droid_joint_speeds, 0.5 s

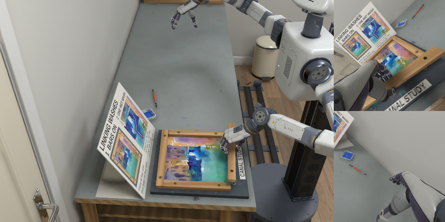R joints 94 79 -66 105 -98 83 -155, 518 -422 1140, 0 0 -100, 100 0 0, 96, tips 15 -12 123, 21 106 124, 4 106 125, -13 107 122, -28 104 102. L joints 49 82 -66 138 47 -56 49, 417 267 901, 0 0 -100, -96 28 0, 25, tips 16 -26 124, 21 -67 125, 4 -67 125, -13 -66 122, -28 -64 110. Torso joints 676. Base. Camera 788 1311 1934, -8 -79 -61, -99 10 -1

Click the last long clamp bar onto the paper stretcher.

[0.00, 0.00, 0.00, 0.00, 0.00, 0.00, 0.00, 0.00, 0.000, 0.000, 0.000, 0.000, 0.000, 0.000, 0.000, 0.000, 0.000, 0.000, 0.000, 0.000, 0.000, 0.000, 0.000, -0.09, 0.01, -0.05, -0.02, -0.18, 0.05, 0.16, 0.89, 0.000, 0.000, 0.000, 0.000, 0.000, 0.000, 0.000, 0.000, 0.000, 0.000, 0.000, 0.000, 0.000, 0.000, 0.000, 0.000, 0.000, 0.000, 0.000]
